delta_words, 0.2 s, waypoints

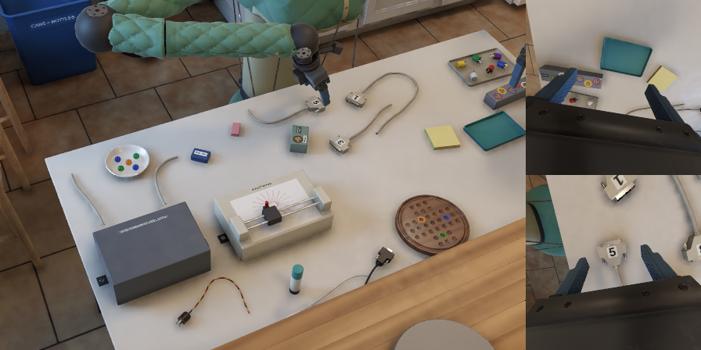R 211 1217 1374, 29 94 17, 51 0 -86, 84. L 751 1083 1313, 0 100 0, -89 0 -46, 110. Camera 1283, 4 75 66, 100 -5 0

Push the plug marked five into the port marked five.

R right 1 down 3 away 1 ccw 1 L up 1 tipaway 0
